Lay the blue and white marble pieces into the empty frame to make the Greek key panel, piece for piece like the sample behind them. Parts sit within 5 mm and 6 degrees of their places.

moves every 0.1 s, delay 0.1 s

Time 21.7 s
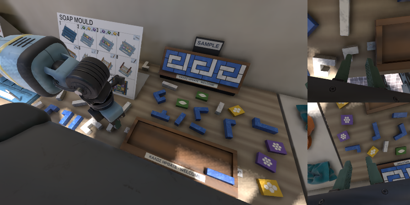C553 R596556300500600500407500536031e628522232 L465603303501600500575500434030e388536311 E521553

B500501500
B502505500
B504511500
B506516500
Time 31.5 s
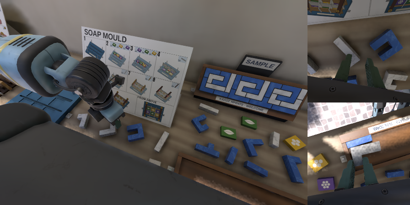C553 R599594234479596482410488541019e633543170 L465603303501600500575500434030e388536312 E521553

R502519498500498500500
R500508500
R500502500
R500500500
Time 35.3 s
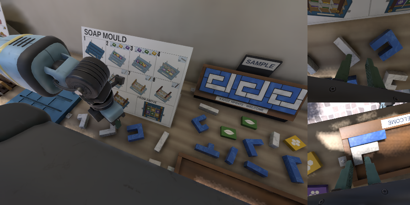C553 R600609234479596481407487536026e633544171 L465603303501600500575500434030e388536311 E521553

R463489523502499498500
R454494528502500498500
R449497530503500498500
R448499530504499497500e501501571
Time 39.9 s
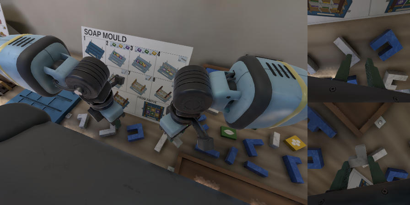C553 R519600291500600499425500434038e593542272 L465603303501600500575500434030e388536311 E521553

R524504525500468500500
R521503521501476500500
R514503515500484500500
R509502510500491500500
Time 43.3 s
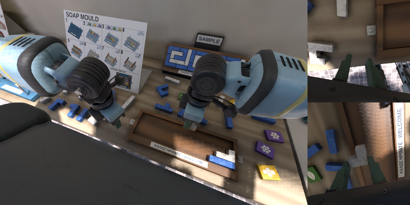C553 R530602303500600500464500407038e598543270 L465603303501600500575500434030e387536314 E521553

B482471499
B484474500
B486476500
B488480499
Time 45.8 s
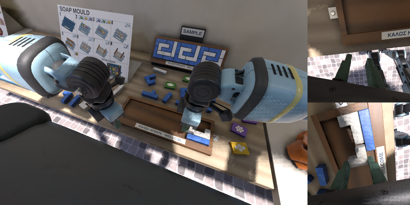C553 R529607302500600500466500406038e599545269 L465603303501600500575500434030e388536311 E521553

R501505500
R501506499
R500506499
R500506500
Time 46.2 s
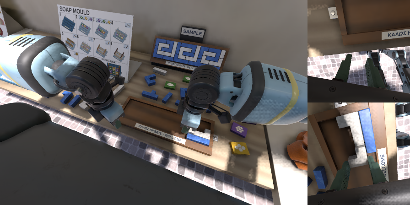C553 R529609302500600500466500406038e599547268 L465603303501600500575500434030e388536311 E521553

R500505500
R500505500
R500504500
R500503500
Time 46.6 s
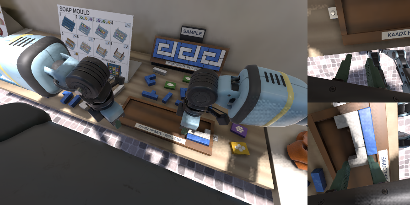C553 R529612302500600500466500406038e599548268 L465603303501600500575500434030e388536312 E521553

hold
hold
R500500500
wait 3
R500500500500500500510
R500500500500500500507
hold
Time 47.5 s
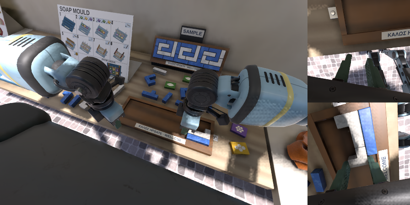C553 R529612302500600500466500406039e599548268 L465603303501600500575500434030e388536312 E521553

hold
R500499500 L499500502
R500493500500499500500 L493500508
R502487498500496500500 L486500516
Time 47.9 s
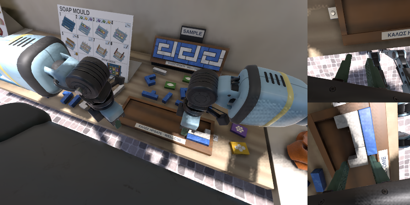C553 R529612302500600500466500406045e599548268 L465603303501600500575500434030e388536311 E521553

R508484489500489500500 L475500529
R516485479500480500485 L465500539
R524489471500470500500 L459500543
R527494467500462500500 L457500543
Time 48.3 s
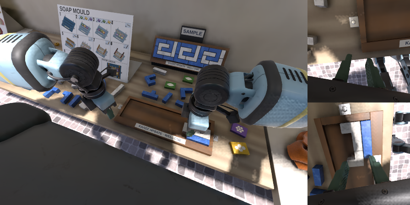C553 R533606297500600500482500402037e604545265 L455603315501600500575499434030e378538303 E521553

R528497466499458499500e529493474 L455500543
R527498467499458499500 L453501540
R526498467499459500500 L451501538
R526499467499461500500 L449501535
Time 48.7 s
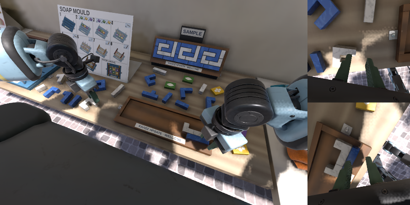C553 R545604283500600500540500408030e616543254 L436604334501600500575499434030e369541293 E521553

R524499470500468500500 L450500530501500501500
R521500474500476499500 L448500525
R514500481500485499500 L446500519
R509500488499492500500 L443501515500500501500
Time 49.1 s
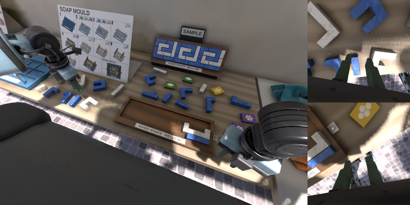C553 R555603270500600500578500438030e626543240 L414604347501600500575499434030e365542287 E521553

R504500495499497500500 L441501510
L439501507
L438501507
L440502509
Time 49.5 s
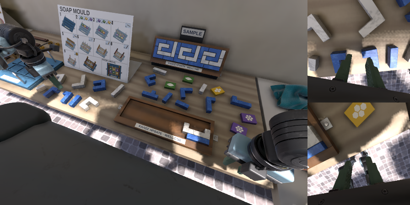C553 R557603267500600500583500444030e628543237 L388604352501600500576499434030e361543280 E521553

L448503512
L456504514
L470504513500500501500
L482503509
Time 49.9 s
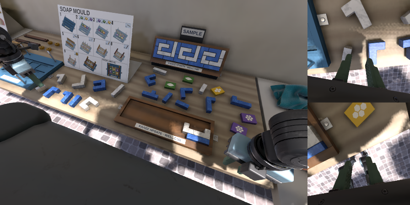C553 R557603267500600500583500444030e628543237 L367605356501600500576499435030e362543280 E521553

L494501505
hold
hold
L500500500
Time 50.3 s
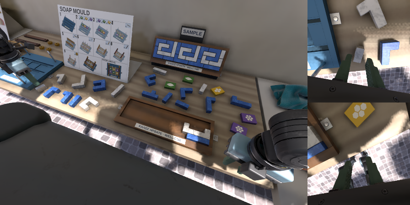C553 R557603267500600500583500444030e628543237 L361606359500600500576499435030e363543283 E521553

L500501500
L499505500
L499510499500501500500
L499513499500502500500
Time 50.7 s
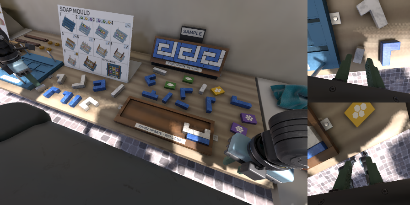C553 R557603267500600500583500444030e628543237 L360608359500600500576500434030e363543283 E521553

L499514499
L499513500501501501500
L500510500501501501479
L500505500500500500500
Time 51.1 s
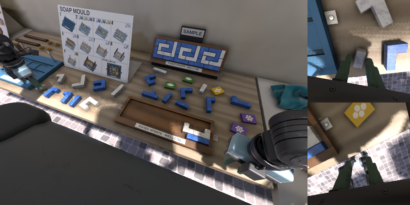C553 R557603267500600500583500444030e628543237 L360613359499600500574501433030e363544283 E521553

hold
L500501500
L500499500
R500498500 L500491500
R501497500 L502481500
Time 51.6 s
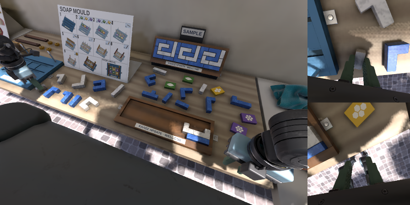C553 R557603267500600500583500444030e628543237 L360614359500600500574500433018e363544283 E521553

R501498500501499500500 L508474497
L518473495500499500500
R500500500500500500500 L535479490500498500500
L551487487500498500500
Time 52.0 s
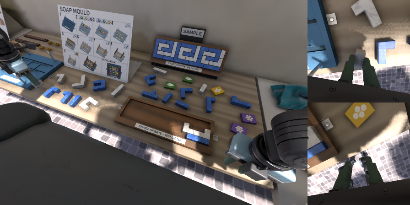C553 R557603267500600501583500444030e629543236 L364604358500600500575501433018e362543280 E521553

L558494484499498500500
L560498484499497499500
L560500484500497499500
L560501484500497499500
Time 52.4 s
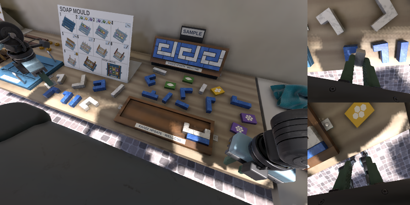C553 R557603267500600500583500444030e628543236 L387600351499600500577501436018e361543278 E521553

L560501484500497499500
L560501484499497499500
L561500484499496500500
L560500484500496500500e516497528
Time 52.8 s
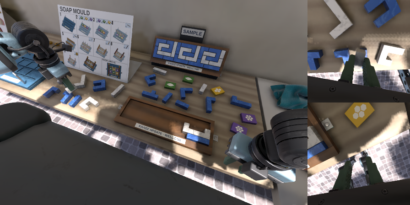C553 R557603267500600500583500444030e628543237 L413601344500600500580501440018e364543284 E521553

L559500484500496499500e521495530
L559499484500496499500e524496532
L559501483499496499500e530498535
L559501484500496500500
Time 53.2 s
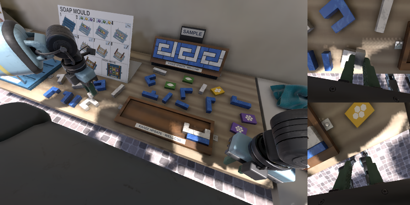C553 R557603267500600500583500444030e628543237 L439601337499600500583501444018e373542297 E521553

L560499485500496499500
L559500485500496499500
L560500484500496500500e548498533
L560500484500496500500e551497530
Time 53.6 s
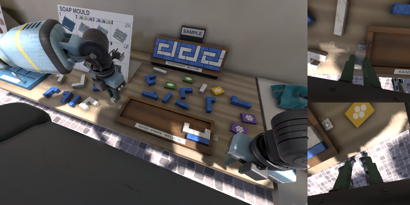C553 R557602267500600500583500444030e628542236 L464601329500600500586500449018e389541312 E521553

L560500484500496499500e555498526
L559501484500496499500e556500521
L558499484500496500500e558500517
L559499484500497500500e559500513
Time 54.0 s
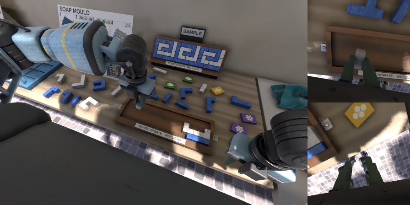C553 R557603267500600500583500444030e628543236 L490601322499600500589501455018e413541324 E521553

L559501484500497499500e559501508
L560499484500497499500e562500502
L559499484500497500500e561501497
L559500484500497499500e559501493
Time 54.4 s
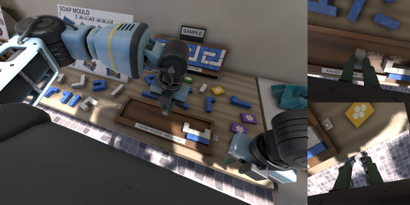C553 R557602267500600500583500444030e628542236 L516601315499600500591501459018e440541327 E521553

L559502484500497499500
L557503485
L551505486501498500500
L541509489
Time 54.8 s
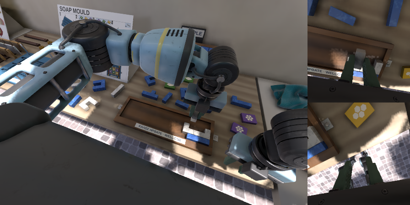C553 R557602267500600500583500444030e628542236 L541601308499600500593501463018e465541322 E521553

L524512494500499499500
L509512498
L501507501
L500502501
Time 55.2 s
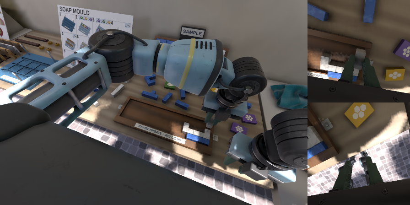C553 R557602267500600500583500444030e628542236 L553606304500600500594500465018e477544317 E521553

hold
hold
hold
L500500500500501500500
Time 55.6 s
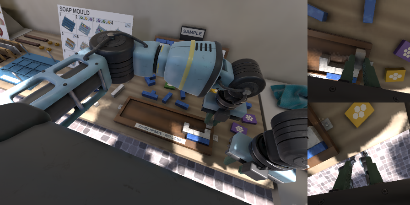C553 R557602267500600500583500444030e628542236 L553606304500600500593500465018e477545317 E521553

L501500499
L501502499
L500504499
L499505499
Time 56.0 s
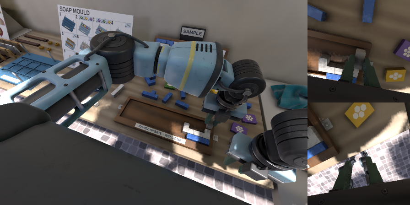C553 R557602267500600500583500444030e628542236 L554607304500600500593500464018e477545317 E521553

L499505499
L499505499
L500506499
L500506500
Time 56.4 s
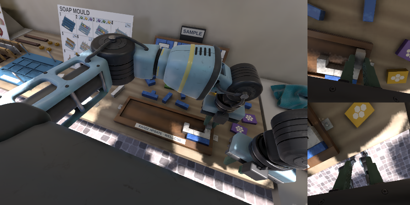C553 R557602267500600500583500444030e628542236 L553609303500600500593500464018e477546317 E521553

L500506500
L500505500
L500504500
hold
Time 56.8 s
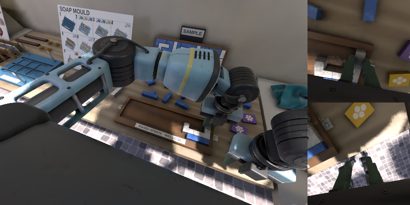C553 R557602267500600500583500444030e628542236 L553611303500600500593500464018e477548317 E521553

hold
L500500500500500500510
L500500500500500500507
hold
hold
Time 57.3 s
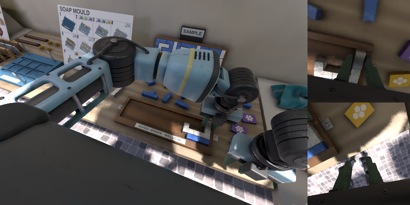C553 R557602267500600500583500444030e628542236 L553612303500600500593500464025e477548317 E521553

L500499500
L500493500500501500500
L499486501500502500500
L490483508500507500500
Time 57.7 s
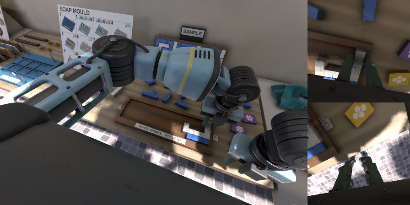C553 R557602267500600500583500444030e628542236 L553610303500600500593500463025e477547317 E521553

L479484516500514500525
L468488526500524500500
L459494533500534500500
L455498536500540501500
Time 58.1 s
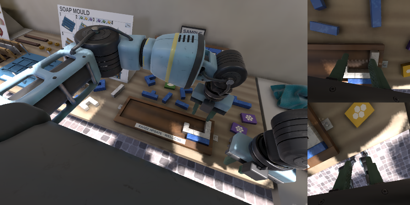C553 R557602267500600500583500444030e628542236 L543604312500600500579500439050e468543321 E521553

L456499535500543501500
L457500534500544500500
L457500534500544500500
L457501534500543501500
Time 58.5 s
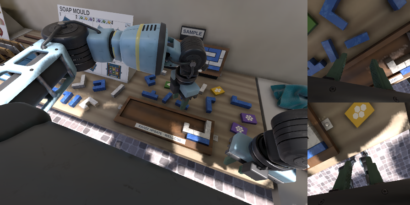C553 R557602267500600500583500444030e628542236 L524603327500600500527500404050e449543326 E521553

L457502534501541501500e463497501
L461503531501534500500e466497499
L466503527500526500500
L475503520500517501500
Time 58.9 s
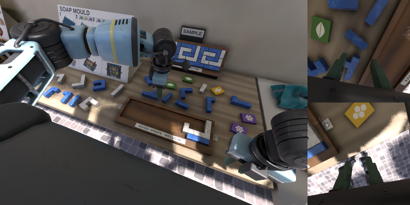C553 R557603267500600500583500444030e629543236 L507604342501600501473501404050e432543327 E521553

L484503512500509501500
L493501506500504500500
hold
hold
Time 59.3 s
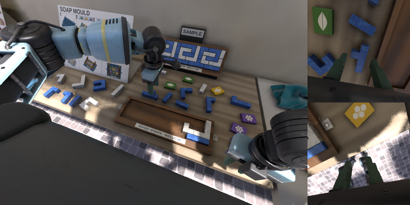C553 R557603267500600500583500444030e628543236 L501605347500600500461500408050e426543327 E521553

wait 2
L498505501
L496511502
L496515502
L497516501
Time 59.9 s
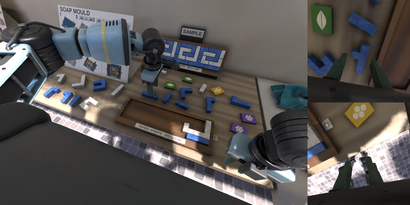C553 R557603267500600500583500444030e628543237 L500608347500600500461500408050e425544327 E521553

L498515500
L499512500
L500506500
hold
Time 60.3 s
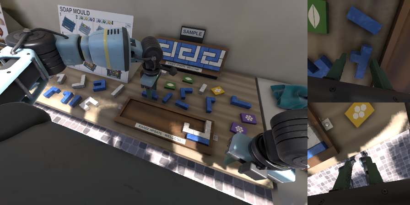C553 R557603267500600500583500444030e628543236 L499614347500600500461500408050e425547326 E521553

hold
L500500500500500500478
hold
hold
hold
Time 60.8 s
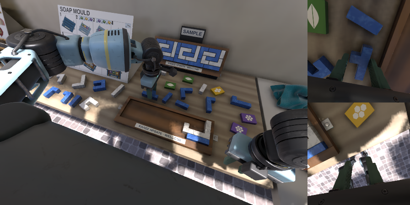C553 R557603267500600500583500444030e628543236 L499614347500600500461500408039e425548326 E521553

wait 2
L500496500
L500489500
L501481499
L503475496
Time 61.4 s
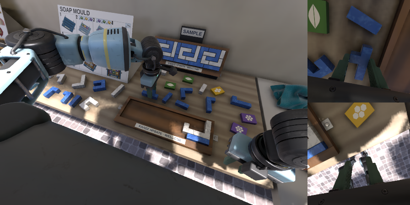C553 R557603267500600500583500444030e628543236 L499612347500600500461500408039e425547326 E521553

L507475487
L513479475
L519486463
L524492456500499500500e518493502
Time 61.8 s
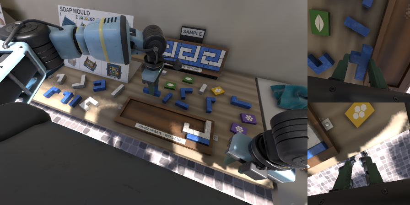C553 R557603267500600500583500444030e628543236 L502603341500600500461500408039e426542327 E521553

L526496452e523494502
L526499450499499500500e526498502
L525501450499499500500e529500501
L525502451
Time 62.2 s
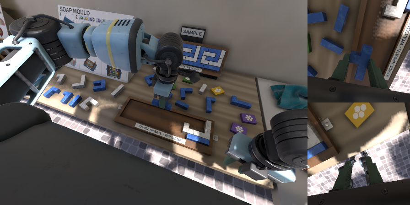C553 R557602267500600500583500444030e628543236 L512600321500600500462500407039e435540327 E521553

L524504456500499500500
L520508464
L513509475
L506510488
